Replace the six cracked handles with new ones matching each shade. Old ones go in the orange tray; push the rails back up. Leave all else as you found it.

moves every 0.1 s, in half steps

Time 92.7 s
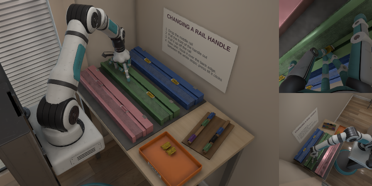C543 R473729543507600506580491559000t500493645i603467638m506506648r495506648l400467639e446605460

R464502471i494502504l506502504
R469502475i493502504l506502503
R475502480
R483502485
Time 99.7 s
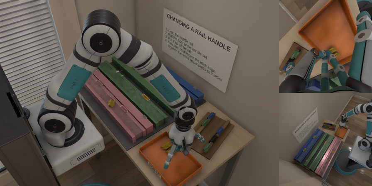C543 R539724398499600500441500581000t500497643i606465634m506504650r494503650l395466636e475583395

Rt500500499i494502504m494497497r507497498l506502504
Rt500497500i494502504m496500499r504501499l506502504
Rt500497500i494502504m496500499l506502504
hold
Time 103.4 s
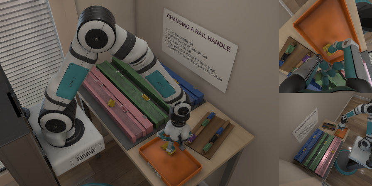C543 R534722404499600500436500577039t500528600i524492635m516522609r484522609l475492635e470580397

R425486571500478500500i505498505l496499505
R422488575500478500500i505498505l496499505
R422490575500478500500i504499505l495498505
R423492572503476501500i505499504l495498504
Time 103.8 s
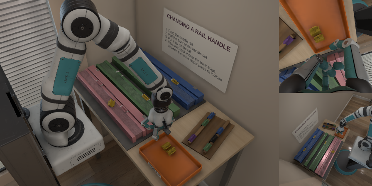C543 R517720420500600499424501565039t500528600i530490641m516522609r484522609l470490641e459576402

R423494572503476501500i505498504l495498504
R423494572501478502500i505498504l495498504
R423496572501478502500l496499503
R424496574501478502500
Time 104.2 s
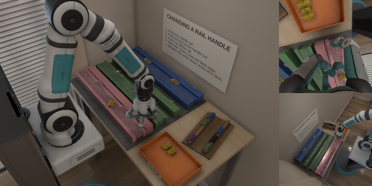C543 R501719436500600499414501551039t500528600i536488646m516522609r484522609l464488646e450573406

R424498574501478502500
R424498574503478501500
R424498574503478501500
R423500572501478502500
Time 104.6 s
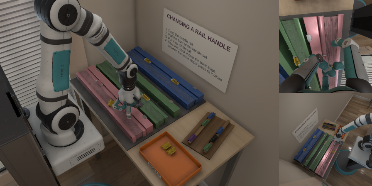C543 R484719452501600499407501536039t500528600i537488647m516522609r484522609l463488647e444572410

R424500574501476502500
R426502573501476502500
R429502570501478502500
R435502564502478503500
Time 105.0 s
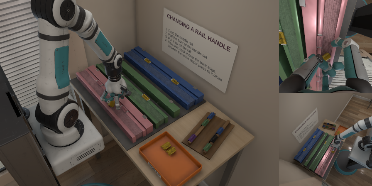C543 R468719468501600499402501519039t500528600i537488647m516522609r484522609l463488647e440573416

R446504550502480503500
R464504536501484502500
R480502520501490502500
hold
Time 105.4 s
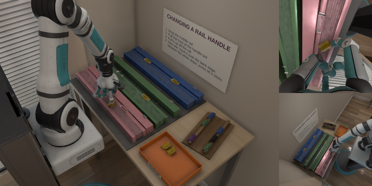C543 R459720476500600499400500507039t500528600i537488647m516522609r484522609l463488647e438575421

R498498501
hold
hold
hold
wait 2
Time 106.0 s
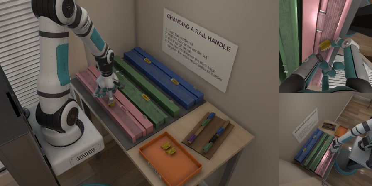C543 R459720477500600499400500507039t500528600i537488647m516522609r484522609l463488647e438575421

R501498494
hold
hold
hold
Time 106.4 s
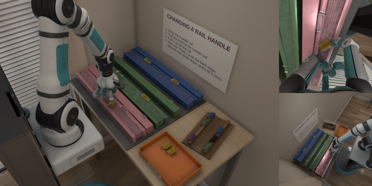C543 R459720476500600499400500507039t500528600i537488647m516522609r484522609l463488647e438575421

R501518497
R502538496
R501544497
R501536497t500500501
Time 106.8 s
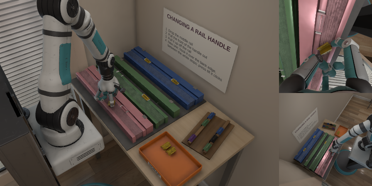C543 R459727476499600499400500507039t500528600i537488647m516522609r484522609l463488647e441577427

R501524497
R501514497t500500499
R499506496t500500499
hold
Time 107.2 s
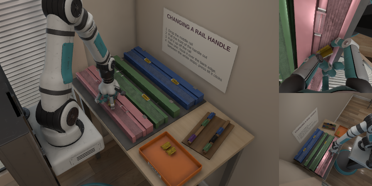C543 R459730477500600499400500507039t500528600i537488647m516522609r484522609l463488646e442579430

hold
Ri497501501
Rt500500501l503501501
Ri497501501
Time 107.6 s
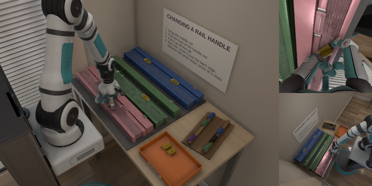C543 R459730476500600500400500507039t500528600i535488648m516522609r484522609l463488646e442579430

Rt500501500i497501501
Rt500500499i497501501
Ri496501500
Ri495502500
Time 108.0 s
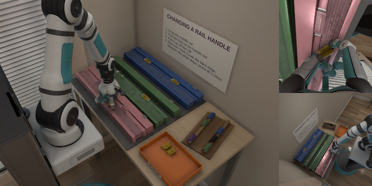C543 R459730477500600500400500507039t500528600i532489649m516522609r484522609l465489647e442579430

Ri495502499
Rt500500502i495502499
Rt500500501i495502499
Ri495502499
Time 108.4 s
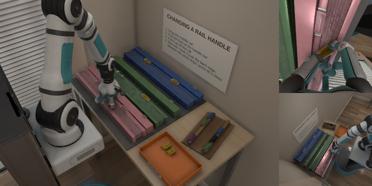C543 R459730477500600500400500507039t500528601i526492648m516522609r484522609l465489647e442579430

Rt500500499i495502499
hold
hold
Rt500500499i499500500
